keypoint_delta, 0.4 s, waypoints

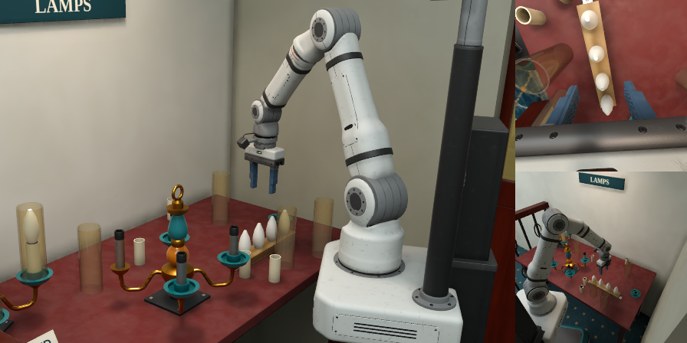R 38 599 1744, 0 100 -1, -76 0 65, 60. Camera 809, 1 30 95, 100 -4 0

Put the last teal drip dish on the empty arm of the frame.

R537552639501501502501500502
